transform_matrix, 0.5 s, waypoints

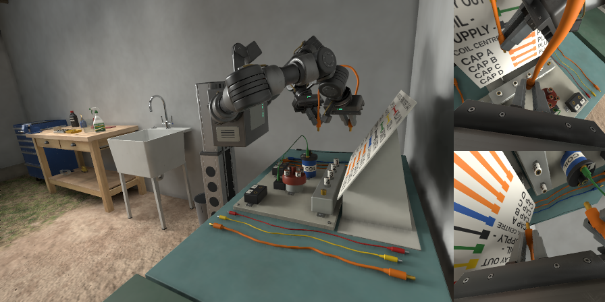R 547 -194 1072, 24 67 -71, -94 34 1, 14. L 434 -166 1071, 45 -54 -71, -77 -64 0, 14. Base. Camera 540 -1148 1237, -45 86 -26, 89 44 -9
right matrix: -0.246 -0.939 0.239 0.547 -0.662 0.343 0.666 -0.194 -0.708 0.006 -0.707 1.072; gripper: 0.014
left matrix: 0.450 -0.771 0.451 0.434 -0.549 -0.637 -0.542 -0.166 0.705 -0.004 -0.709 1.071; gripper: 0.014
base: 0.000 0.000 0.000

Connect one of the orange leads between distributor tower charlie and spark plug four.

right matrix: -0.245 -0.939 0.240 0.546 -0.663 0.343 0.666 -0.194 -0.708 0.004 -0.707 1.072; gripper: 0.000
left matrix: 0.449 -0.771 0.451 0.433 -0.549 -0.637 -0.542 -0.166 0.705 -0.004 -0.709 1.072; gripper: 0.000
base: 0.000 0.000 -0.230
